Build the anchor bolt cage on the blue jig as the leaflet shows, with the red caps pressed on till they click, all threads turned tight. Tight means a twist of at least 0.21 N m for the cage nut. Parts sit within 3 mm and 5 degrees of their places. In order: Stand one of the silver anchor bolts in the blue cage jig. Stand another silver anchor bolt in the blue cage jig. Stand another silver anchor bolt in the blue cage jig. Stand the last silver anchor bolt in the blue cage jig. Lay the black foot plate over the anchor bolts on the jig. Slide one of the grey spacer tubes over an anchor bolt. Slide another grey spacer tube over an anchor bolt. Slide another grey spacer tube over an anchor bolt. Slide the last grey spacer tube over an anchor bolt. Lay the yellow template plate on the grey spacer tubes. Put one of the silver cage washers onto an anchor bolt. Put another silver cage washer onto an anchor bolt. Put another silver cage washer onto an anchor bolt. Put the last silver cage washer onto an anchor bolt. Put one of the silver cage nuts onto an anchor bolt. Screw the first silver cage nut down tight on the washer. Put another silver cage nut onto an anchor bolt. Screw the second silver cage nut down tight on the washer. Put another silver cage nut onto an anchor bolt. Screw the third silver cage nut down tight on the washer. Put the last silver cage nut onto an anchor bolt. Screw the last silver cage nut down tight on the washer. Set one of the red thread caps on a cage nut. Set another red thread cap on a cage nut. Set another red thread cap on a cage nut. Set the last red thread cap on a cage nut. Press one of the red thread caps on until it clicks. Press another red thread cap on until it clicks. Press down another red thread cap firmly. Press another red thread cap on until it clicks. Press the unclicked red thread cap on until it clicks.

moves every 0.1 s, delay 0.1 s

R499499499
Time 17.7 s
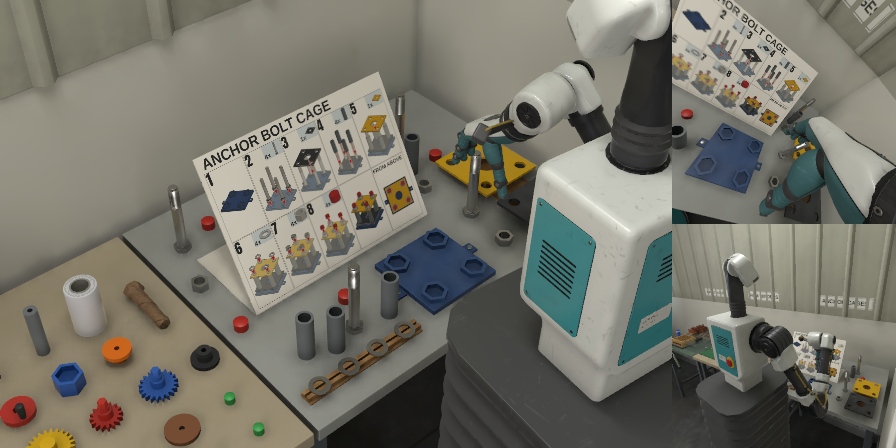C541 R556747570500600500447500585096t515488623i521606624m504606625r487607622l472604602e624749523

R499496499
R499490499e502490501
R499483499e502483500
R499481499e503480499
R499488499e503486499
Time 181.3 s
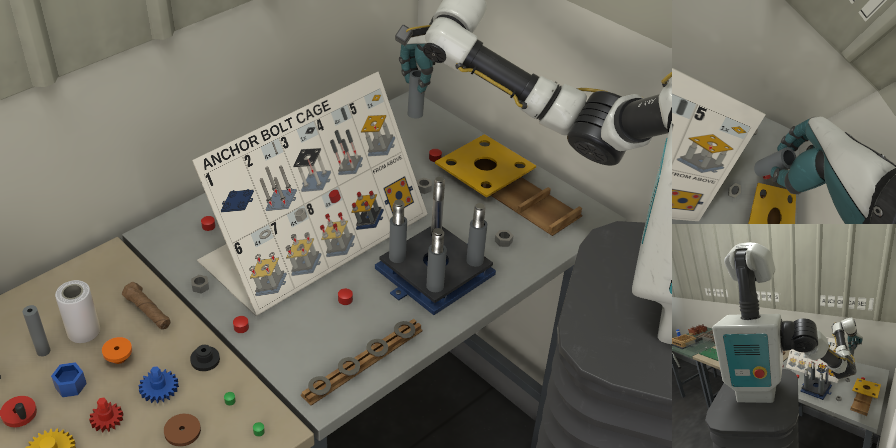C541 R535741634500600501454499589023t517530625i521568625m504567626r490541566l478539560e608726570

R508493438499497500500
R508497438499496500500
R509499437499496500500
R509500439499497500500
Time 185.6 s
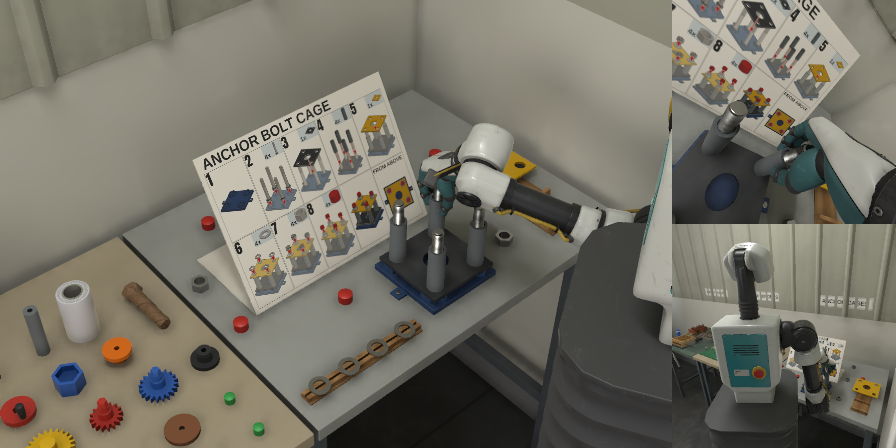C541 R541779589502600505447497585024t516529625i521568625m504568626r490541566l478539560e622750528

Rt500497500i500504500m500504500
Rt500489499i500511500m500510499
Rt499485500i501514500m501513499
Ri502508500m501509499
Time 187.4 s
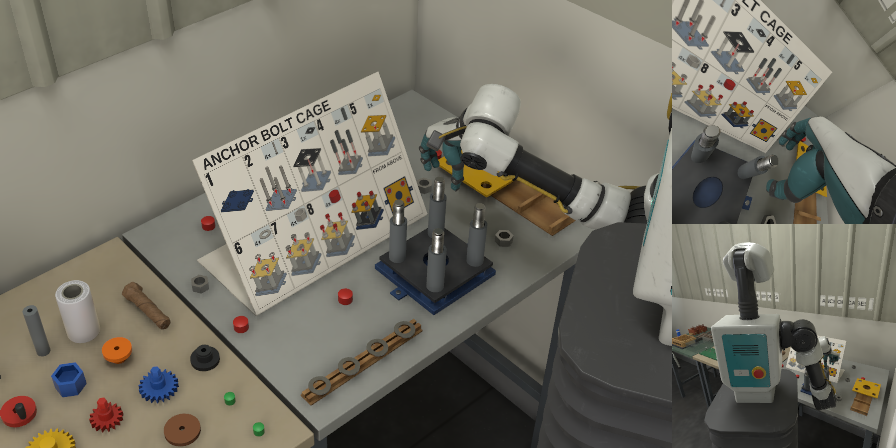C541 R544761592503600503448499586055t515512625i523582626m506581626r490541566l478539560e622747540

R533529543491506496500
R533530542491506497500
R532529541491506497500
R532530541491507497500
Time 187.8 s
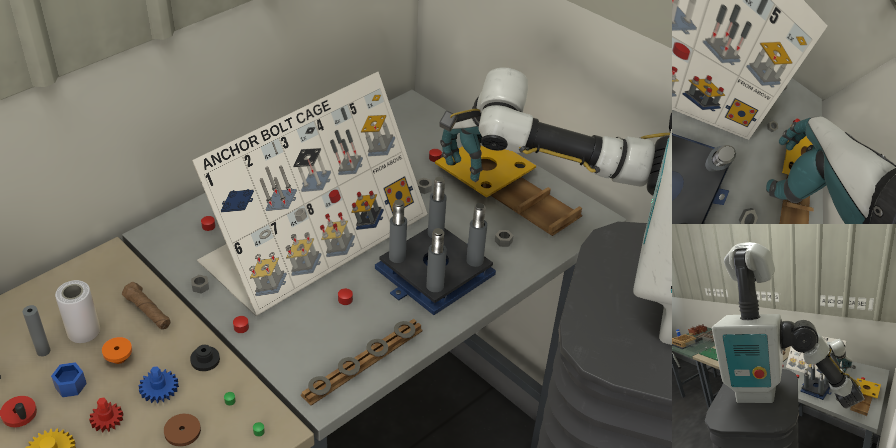C541 R558773610508599489456513589055t515512625i523582626m506581626r490541566l478539560e639732562

R531529542491507497500
R529528540492506498500
R527525536493505498500
R522520528495504498500
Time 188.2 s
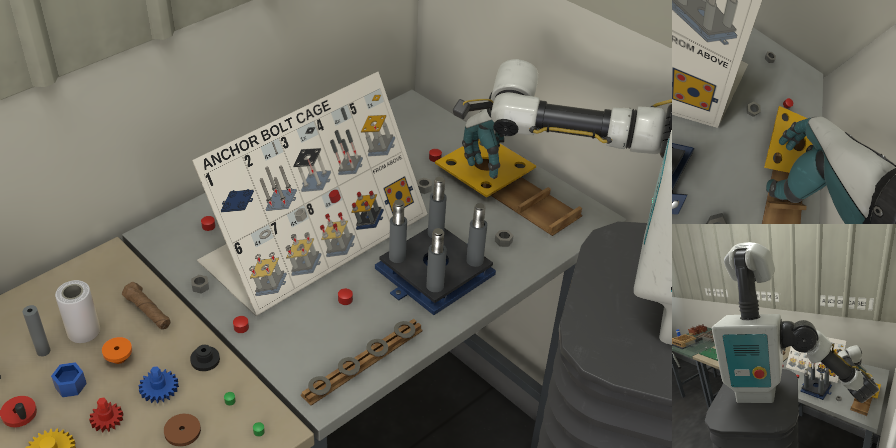C541 R570785626510597476465526590055t515512625i523582626m506581626r490541566l478539560e641725569

R516514520496503499500
R510508512
R505503506499501500500
hold
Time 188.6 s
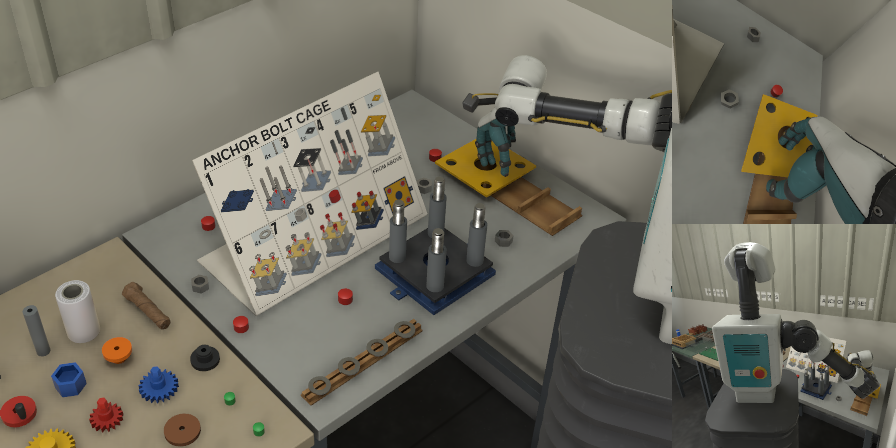C541 R576790633510595470468531589055t515512625i523582626m506581626r490541566l478539560e639724571

hold
hold
R499506502
R499513504500500499500
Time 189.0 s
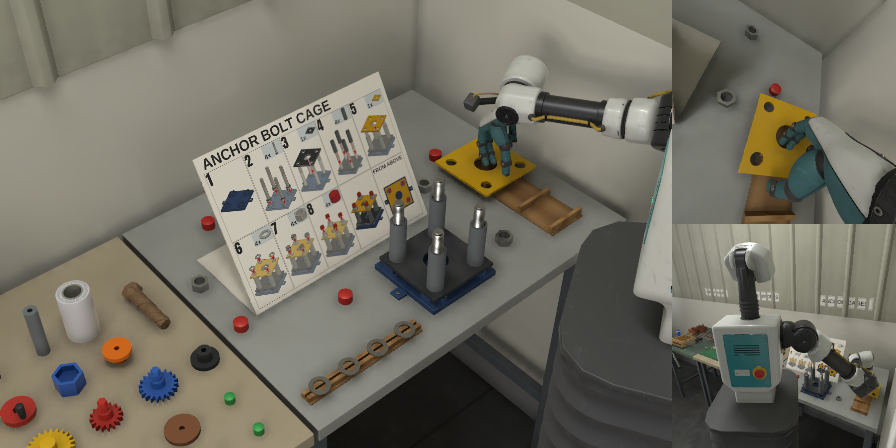C541 R576790634510595470469531590055t515512625i523582626m506581626r490541566l478539560e638724571

R498518503
R499517500
R501513496
R502507494501500500500
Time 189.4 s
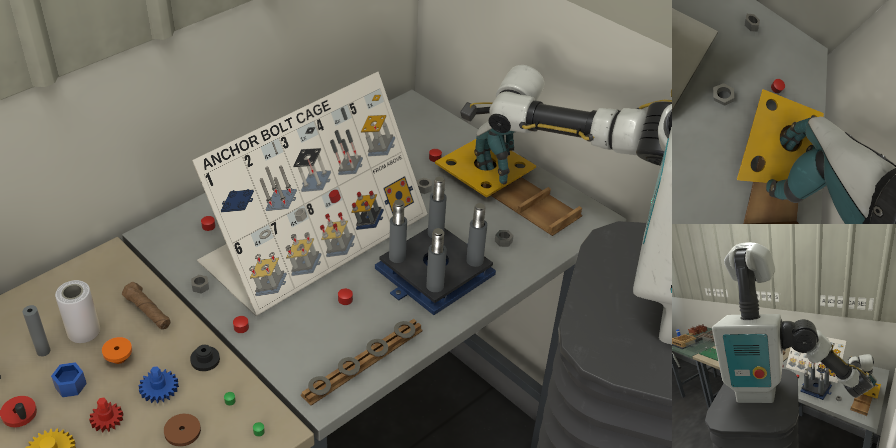C541 R575798635511595470469532589055t515512625i523582626m506581626r490541566l478539560e632728568

hold
hold
R501501497i500499500
hold
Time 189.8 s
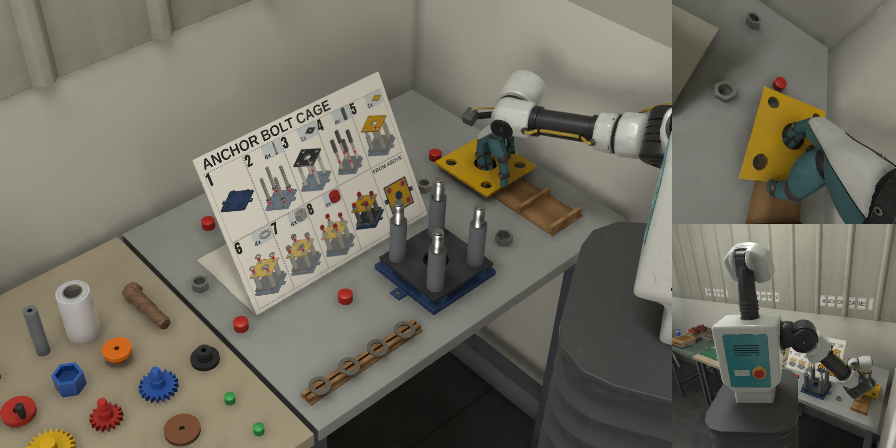C541 R576798634510595471469531590055t515512625i523582626m506581626r490541566l478539560e633729568

hold
R501501497t500511500i500488500m500488500
hold
Rt500499500i500488500m500487500
Rt500504499i500500499m500499499
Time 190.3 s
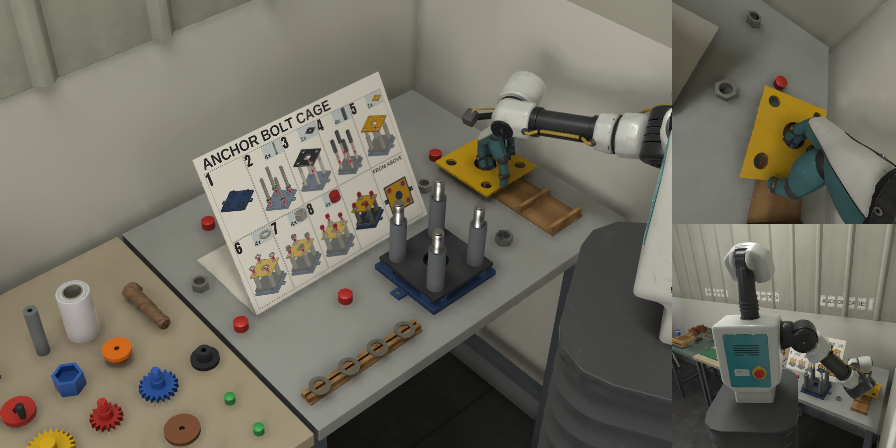C541 R576799634511595471469531590042t515515625i524571626m506572627r490541566l478539560e633729567

Rt501509498i500499499m500498498r500500498l500500498
Rt501512498r500500497
Rt501510499i500498500m500496499r500500497l501500497
Rt501510499i500496500m500495499r500500498
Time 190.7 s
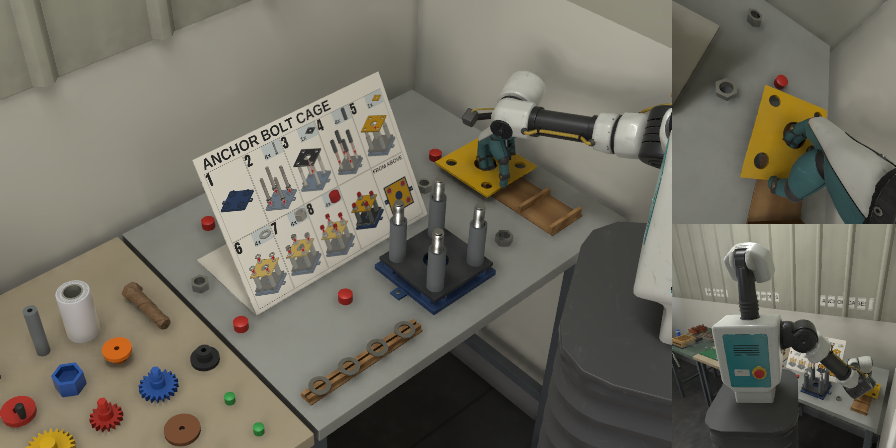C541 R576799633511595470469532589039t515518624i524572625m506572625r490541563l479539557e633729567

Rt501510499m500494498r500501498l500501498
Rt501512499i499495499m500493498r500501498l500501498
Rt501513498i499494499m500493498r500501498
Rt501514498m499492498
R500497499t501515498i499494499r500500498l500500499
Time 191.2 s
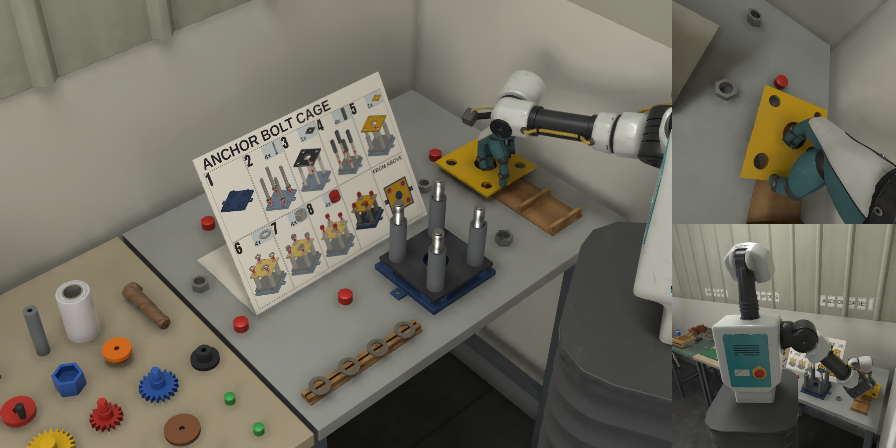C541 R576799634511595470469532589036t515520624i524570625m507571625r490542560l479540555e633729568

R500495498
R500492499t501515497i499492498m500491497r499501498l500501498
R500489499
R499487500t502516496i499490497m500488496
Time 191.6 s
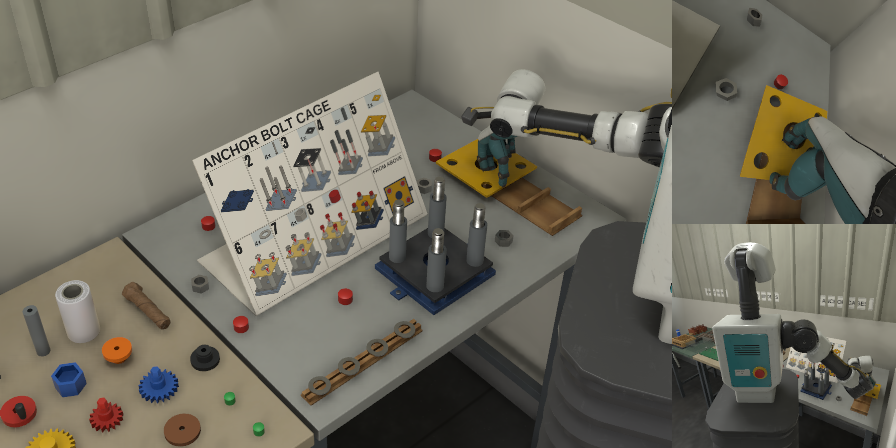C541 R576798633511594469469533589034t515522624i524571626m506572626r490542558l478541553e634728568

R499487499
R500490499t502518495i499489497r500500498l500500499
R500490500
hold
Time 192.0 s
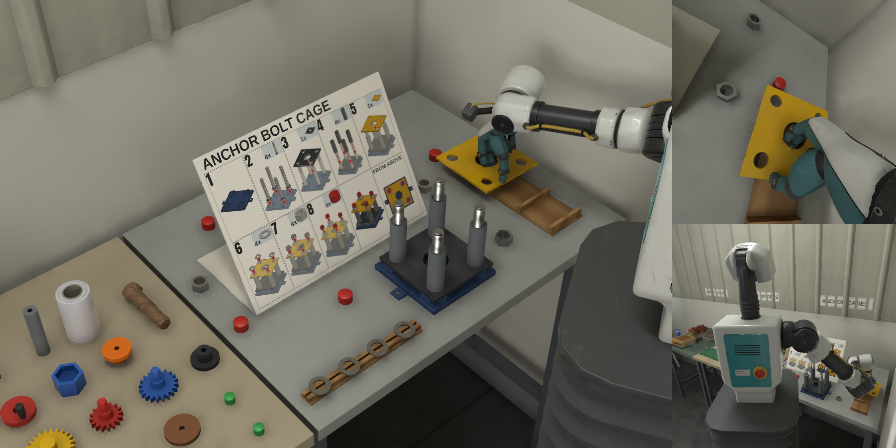C541 R576796633511595469469533589034t515522624i524570625m506571626r490542557l478541552e635727569

R499493500502500501500
hold
hold
R500493499
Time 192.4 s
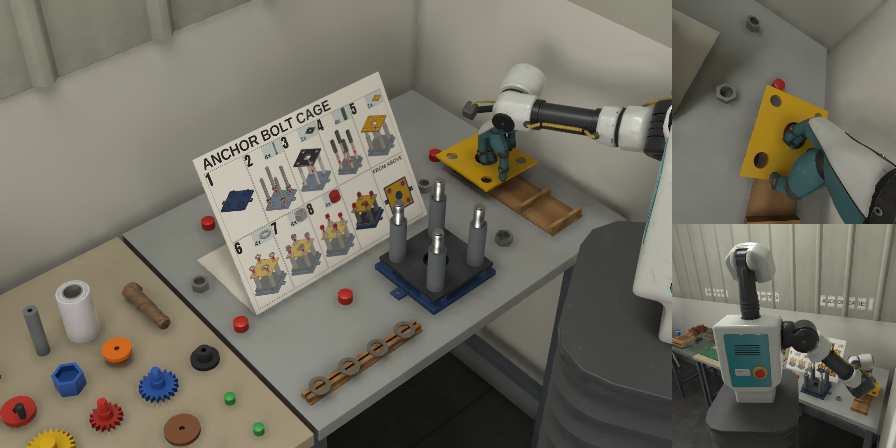C541 R576795633511595470469532589034t515522624i524570625m506571626r490542556l478541552e636727569

R500491499
R500489499
R500487499
R499481499502498500500
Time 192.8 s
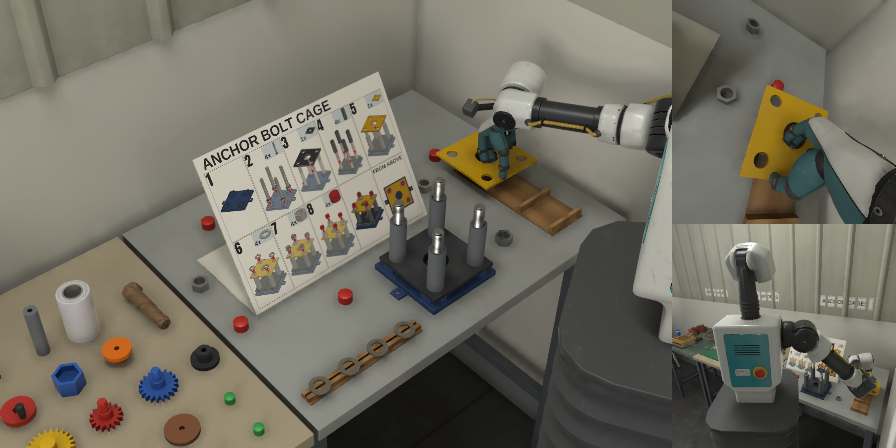C541 R576793633511595470469532589034t515522624i524570625m506571626r490542556l478541552e636726569

R498475497502496500500
R494470492502491501500
R489467486502486501500
R484465481501482500500
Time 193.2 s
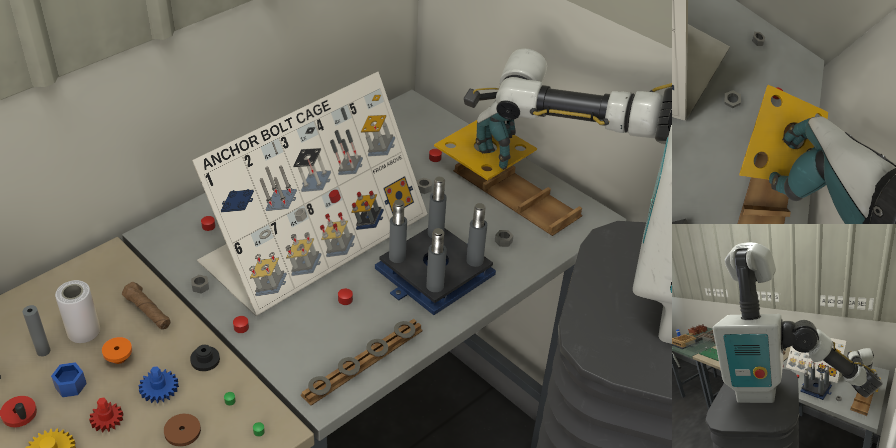C541 R574784631514595472459531586034t516522624i524570625m506571626r490542556l478541552e642721573

R481464477501479500500
R479465476501479500500
R479465475501478500500t500519496r500501499l500501499
R479465475501479501500
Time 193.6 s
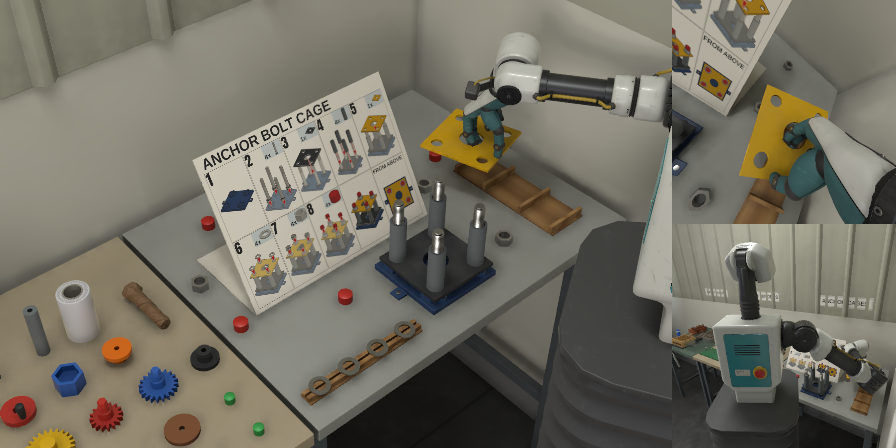C541 R567772622522595477438532571034t515522624i524570625m506571626r490542556l478542551e643717576

R480465475501479501500
R480465475501479501500m499488495
R479465475501478500500
R479465475501478500500
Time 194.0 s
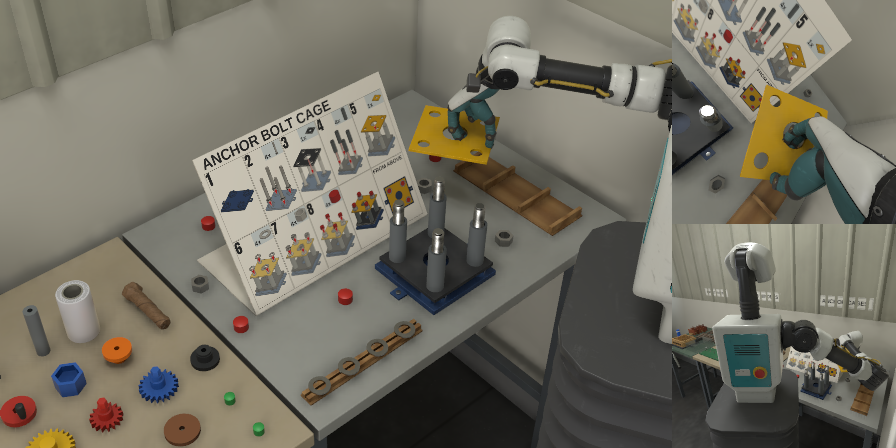C541 R560761615527595483422532554033t514522624i524570625m506571625r490543556l478542551e641715578

R479466475500479501500
R480467474500479501500
R481470472500479501500
R482475466500479501500
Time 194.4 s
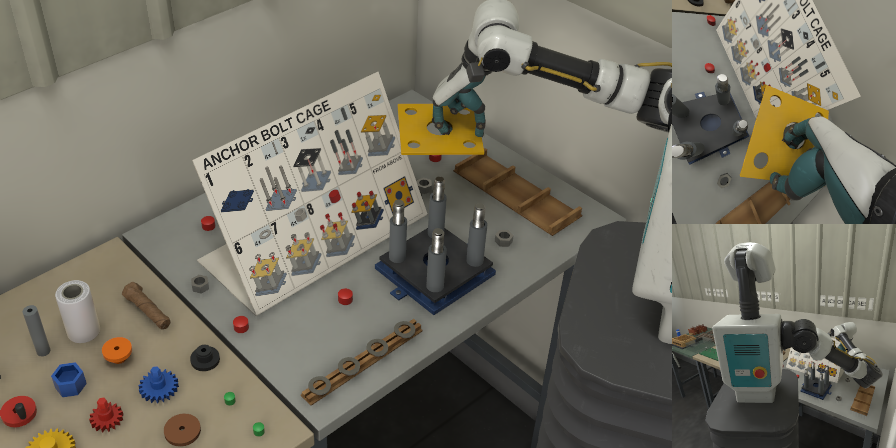C541 R553750606532594492410533529033t514522624i524570625m506570625r490543556l478542551e634717577

R485483462501479501500
R490495460501479501500
R496506460500479501500
R501515463500479501500
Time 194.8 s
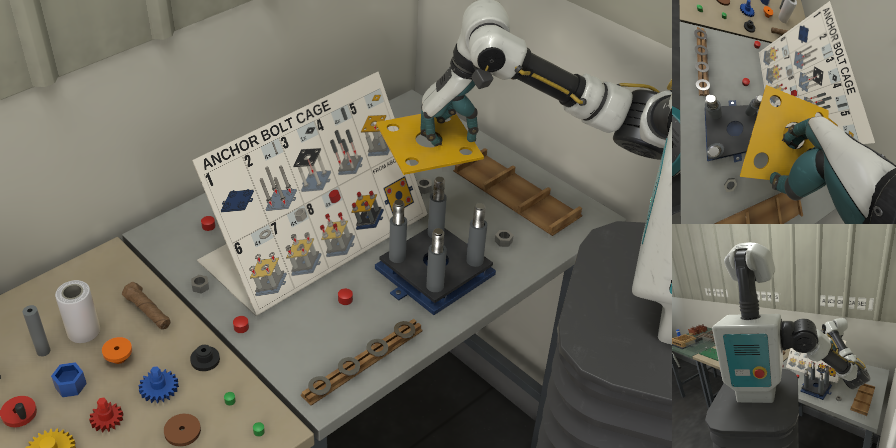C541 R548746592533594502406533503033t514522624i524570625m506570625r490543556l478542551e625725572

R504520465500479501500
R506521470500481501500
R505519475499484501500
R504514481499488501500
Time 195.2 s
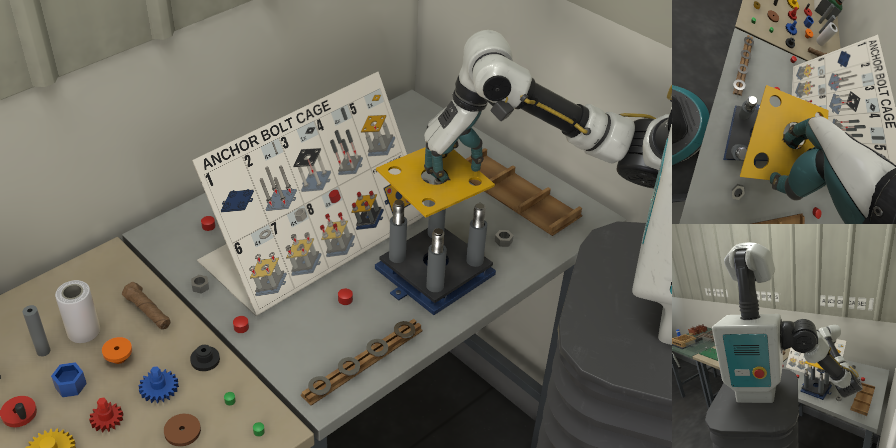C541 R550756579532594511409534476033t514522624i524570625m506570625r490543556l478542551e625734562

R502509486500491501500
R501503492500495502500
R500499495
hold
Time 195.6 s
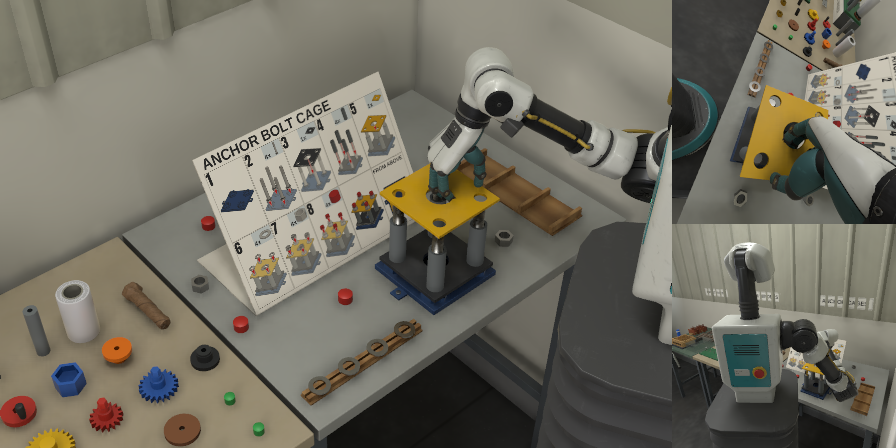C541 R551759576531594513411533468033t514522624i524570625m506570625r490543556l478542551e626737558

R499496498499500502500
hold
hold
Rt503519495i499490498m500489496
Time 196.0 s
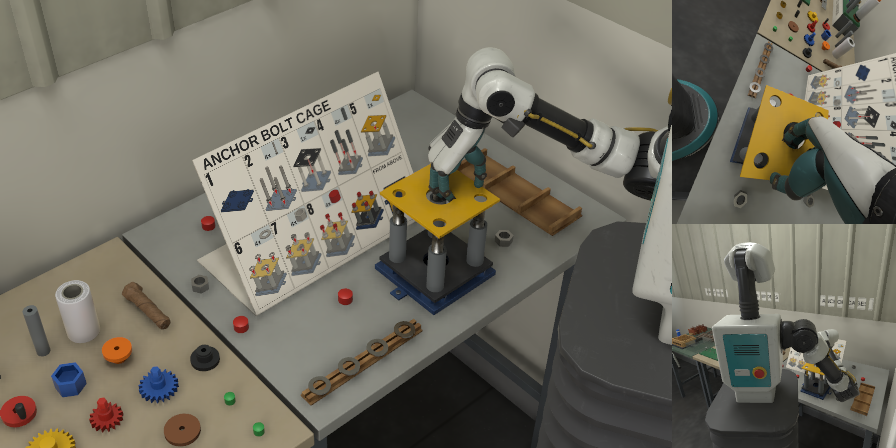C541 R551759576530594513411533467033t514522624i524570625m506570625r490543556l478542551e627736559

R499496498499500501500
R499498498497500500500
R499500498497501500500
R499503498498501500500
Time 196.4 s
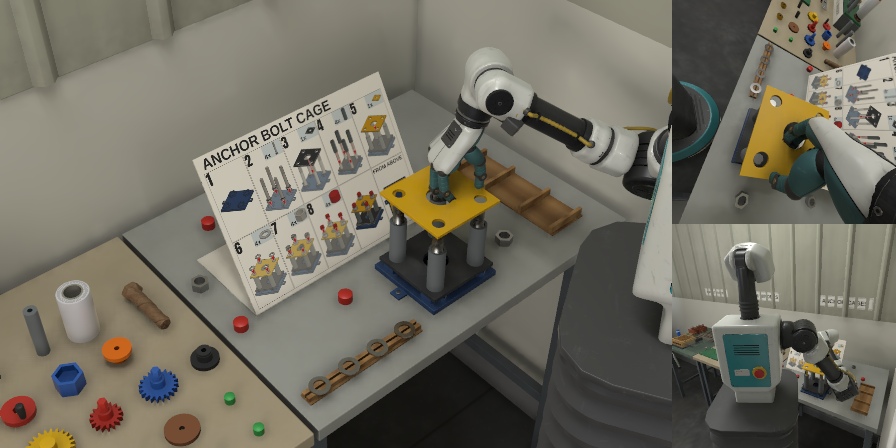C541 R551760576531594511412533467033t516522624i524570625m506570625r490543556l478542551e627736559

R498503497
R499501498499500501500
R498499499
R498498498
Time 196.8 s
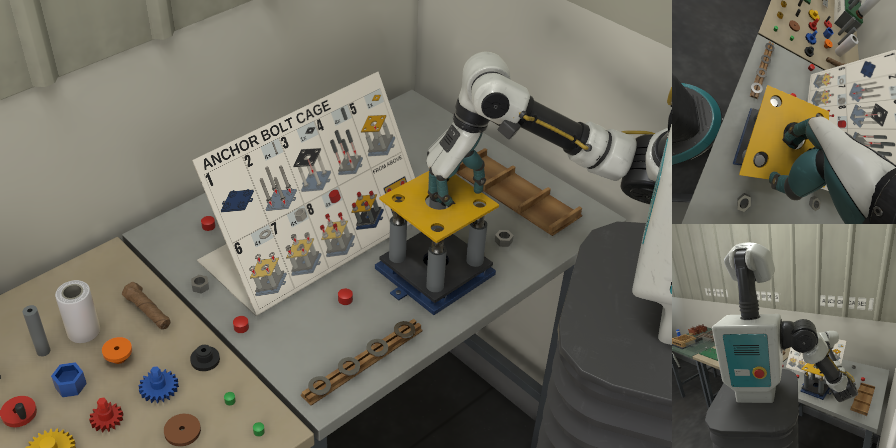C541 R551762576532594509412533467033t516522624i524570625m506570625r490543556l478542551e626737558

Rt500519495
R500497497
R501498497
R502498498
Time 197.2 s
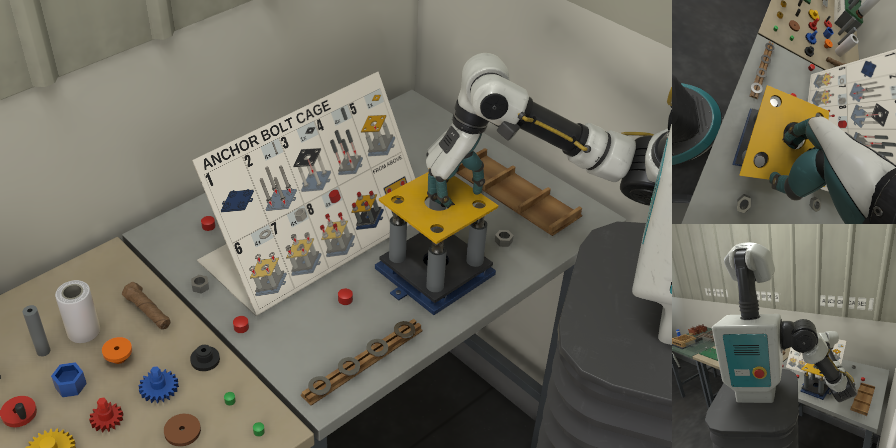C541 R551763575532594509412533467033t515522624i524570625m506570625r490543556l478542551e626738557

R501498499
R499497500
R498498500
R497498500
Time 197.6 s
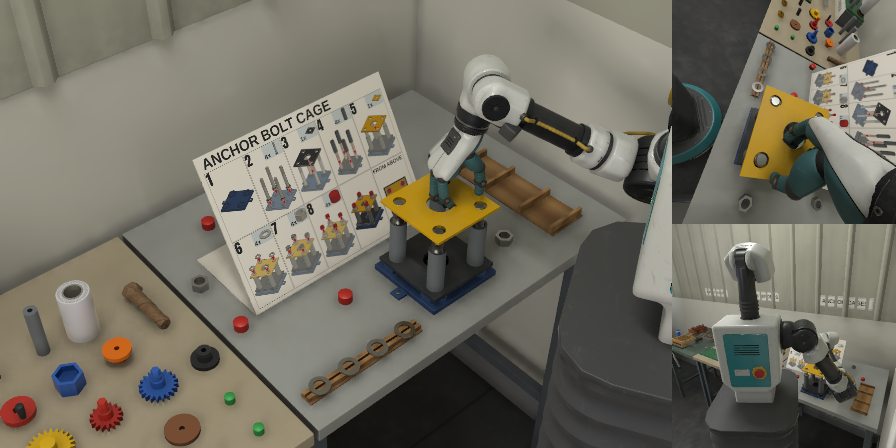C541 R551763576532594509412533467033t515522624i524570625m506570625r490543556l478542551e627737558

R497498498
R498498497
hold
R500498498
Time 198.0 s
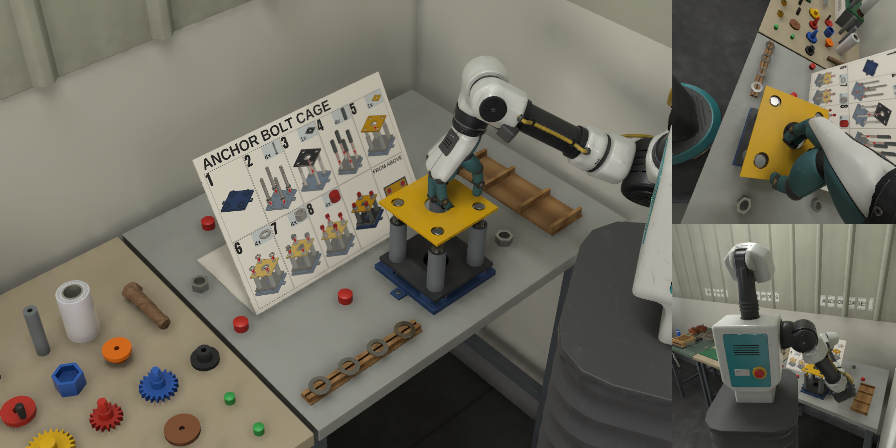C541 R551764576532594509412533467033t515522624i524570625m506570625r490543556l478542551e626738557

hold
R500497498
hold
hold
hold
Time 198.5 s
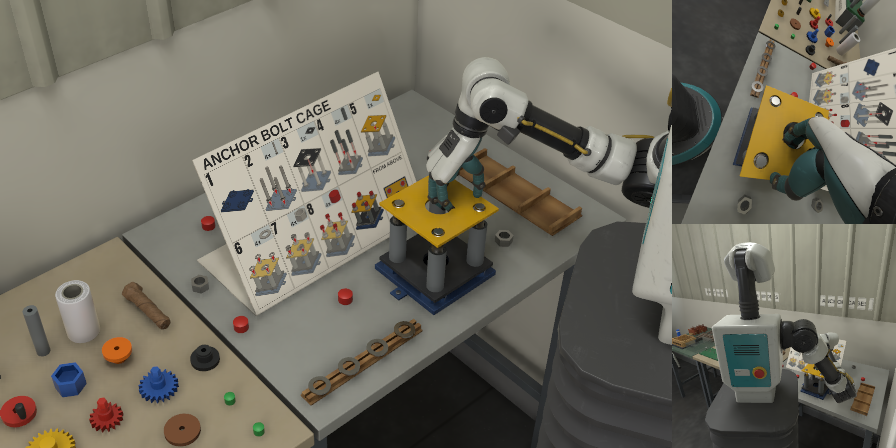C541 R551765575532594509412533467033t515522624i524570625m506570625r490543556l478542551e626738556

R499502499
R499509499
R500514498
R500514498
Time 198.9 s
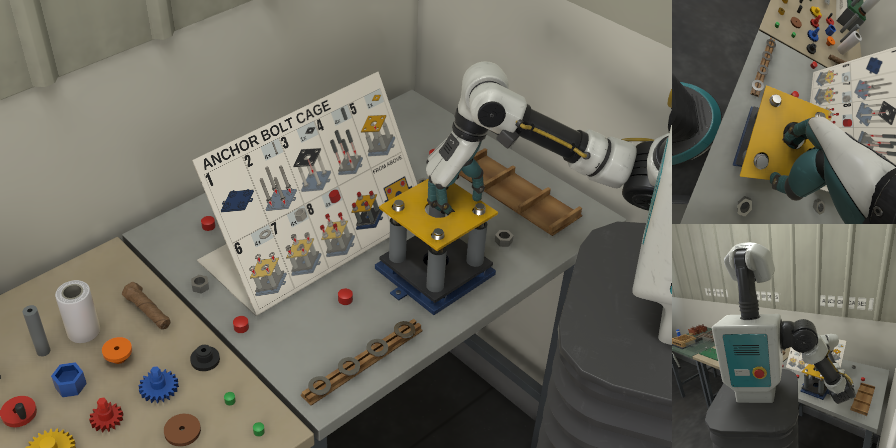C541 R551768576532594509412533467033t515522624i524570625m506570625r490543556l478542551e626739555

R500511498
R499507498
R499502498
hold
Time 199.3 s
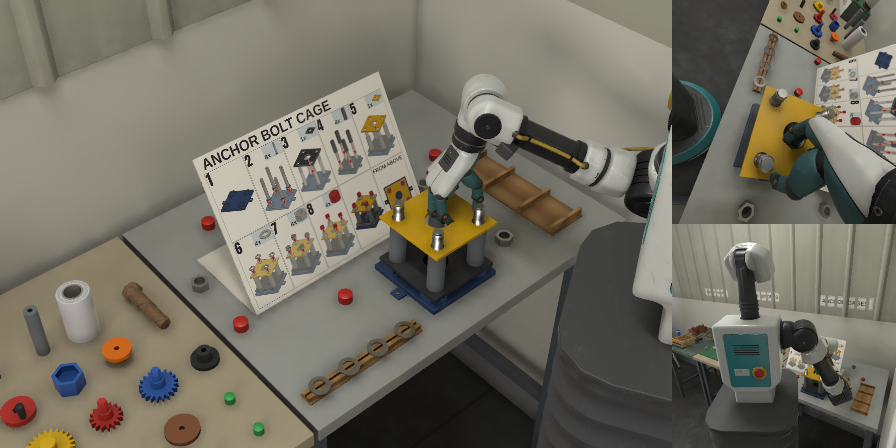C541 R551773575532594509412533467033t515522624i524570625m506570625r490543556l478542551e626741552

hold
R500499499500500500500t501510498i499495499m500495498
Rt500499500i500499500m500499500
Rt500498500i500502500m500502500
R500499499t500496500i500504500m500504500
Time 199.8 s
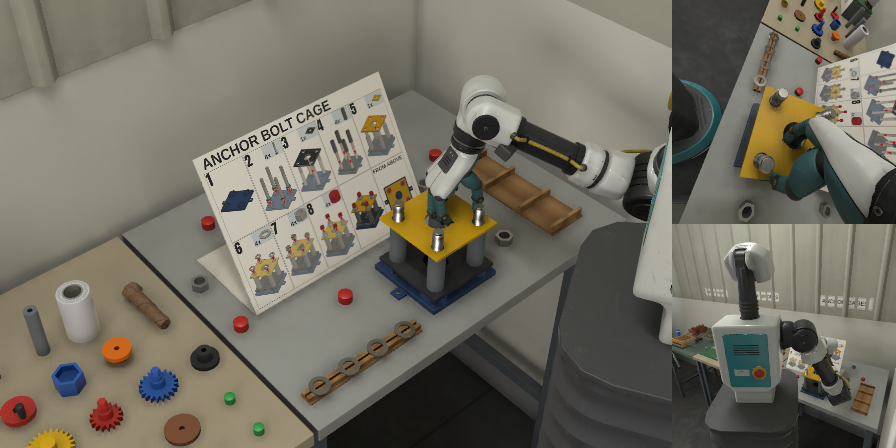C541 R551773575533594510412534467034t515521624i524570625m506570625r490543556l478542551e625741551

Rt500490500i500511500m500511500r500499502l500499501
Rt500490500i500510500m500511499r500497503l501498505
Rt501491500i500506500m500507500r500498506l501499503
Rt500499500m500501500r500499504l501498505
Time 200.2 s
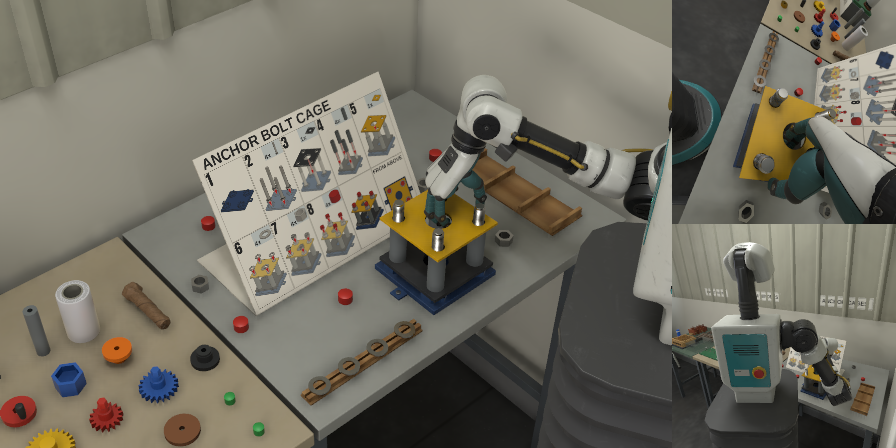C541 R551773576532594509412534467055t515511624i524581625m506582625r490541558l478541554e626741552

R499498498t500502500l500500503
R498498498r500500502l500500502
R496497498r500500502l500500502
R496496498r500500502
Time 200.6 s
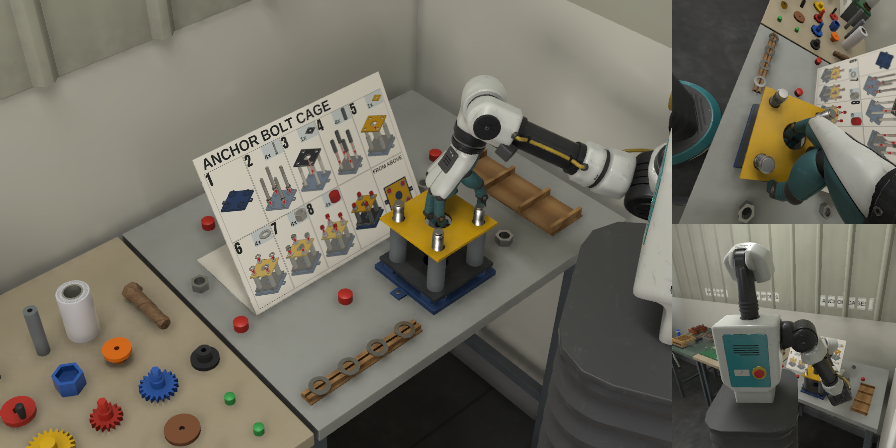C541 R551773575532594509412533467055t515512624i524581626m506582625r490540562l478540557e625741552

R496494498r500500502
R498491498r500500502l501500501
R499486498r500500502
R500479499
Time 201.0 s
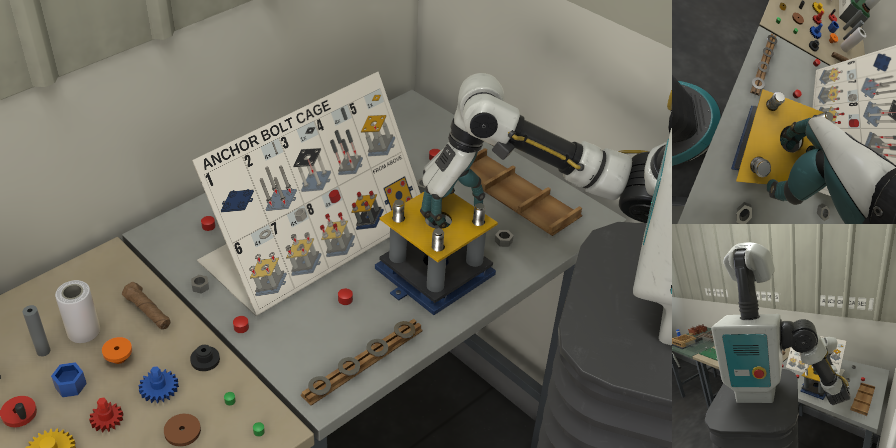C541 R550771575532594509412534467055t515512624i524581626m506582625r490540565l478540559e624741552

R500471499l500499501
R499464499
R499465499
R499470499
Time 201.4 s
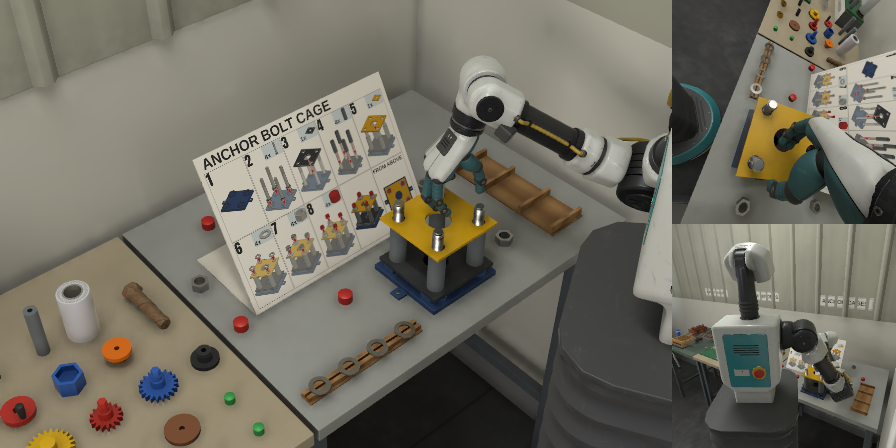C541 R550762575532594509412533467055t515512624i524581626m506582625r490540566l478539560e623738556

R500480499
R500489498
hold
hold
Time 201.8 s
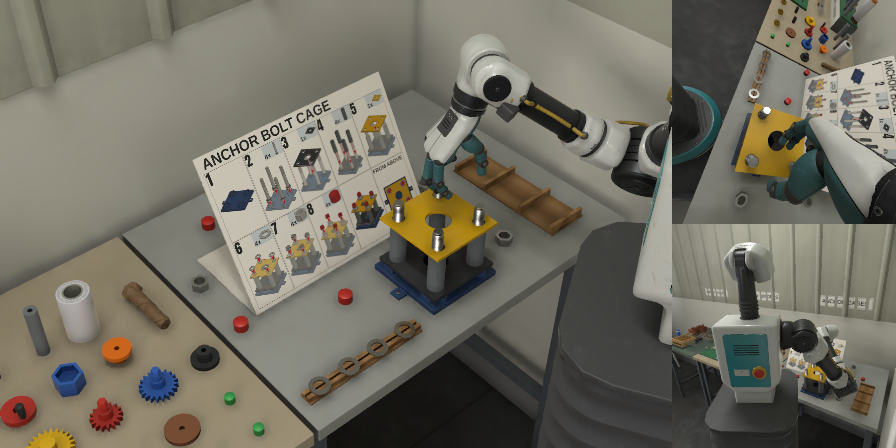C541 R550753575532594509412533467055t515512624i524581626m506582625r490540566l478539560e622735561

hold
Ri500501500m500499500
Rt500495501i498507501m499488495
Rt500486501i495516500m499471480
Rt500480499i494518499m500466462
Rt501482498i494516497m501478459
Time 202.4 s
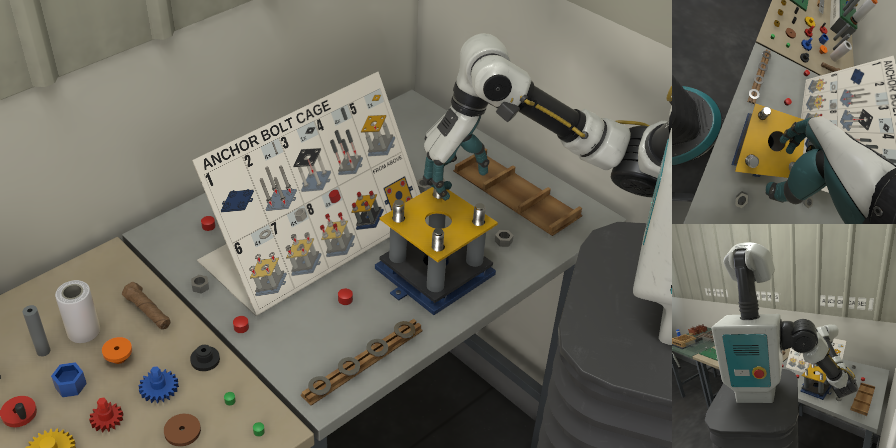C541 R550753575532594509412533467057t515505625i521590626m506566618r490540566l478539560e622735561

Ri496509498m501492473
Rt500496499
Rm500499496
hold
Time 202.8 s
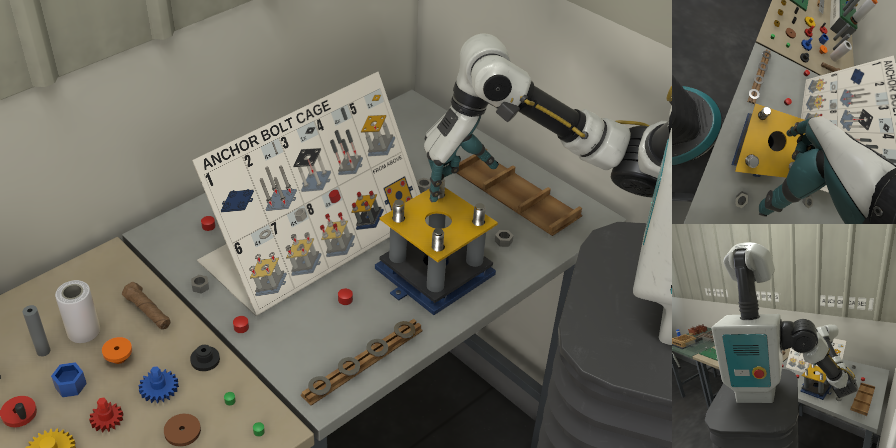C541 R550753575532594509412533467072t515488623i515606624m506544576r490540566l478539560e622735561

R499498501500501500500t500515501i500488502
R498498503500504501500t500517500m500500499
R496498506500508502500t500514497i500488500
R496499509500512503500t500510491i500489491
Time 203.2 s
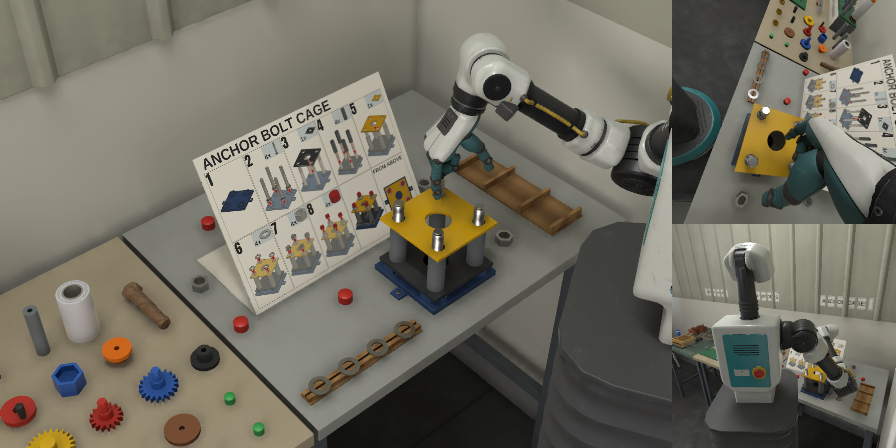C541 R549753576532594508410533470051t515503624i515594626m506543574r490540566l478539560e623734562

R495499512500515504500t501511484i500489486
R494499513500517505500t501509489i500491489
R493498514500518505500t499507499i500492497m500500499r500500499l501500499
R492498514500518505500t499501497i500497494m500501500r500500501l501500500
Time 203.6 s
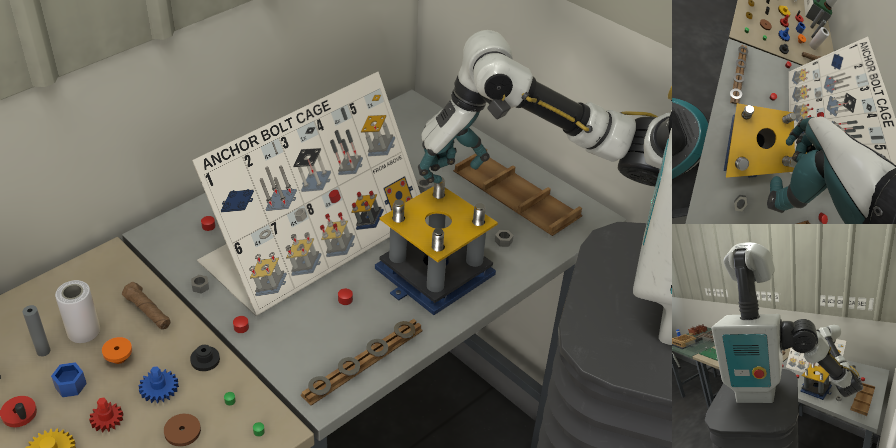C541 R547753580529596502405529486032t516515610i515581613m506543574r490540566l478539560e626732564

R493498514501519505500t500505498i501495498m500500499r500500499l500500499
R493499514501519505500t501514495i502487497m500500497r500500497l500500498
R493499513501517505500t500499500i500500499m500500501r500501500l500501500
R494499511501515504500t500494499i500506498r500500502l500500501
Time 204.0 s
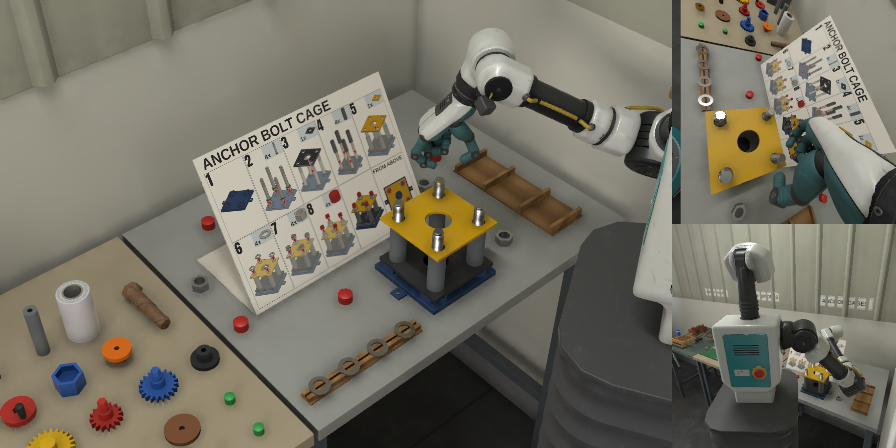C541 R544753585522597496403522510020t516522608i516572610m506544573r490540564l479539559e628731566

R495499508501512503500t500491499i499509498m500500502r500500502
R496499506501509502500
R498498504501506502500
R499498501
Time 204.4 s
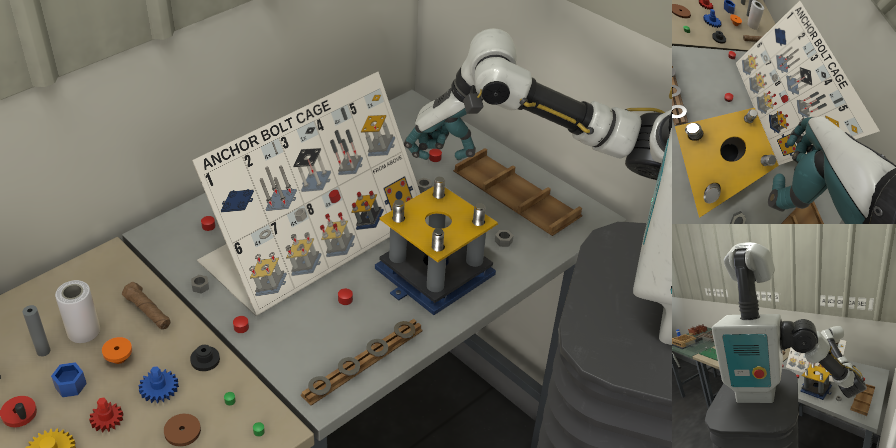C541 R542753590516598493406518528029t516516607i516578607m506544574r490540566l478539560e628731565

hold
hold
hold
B498505501
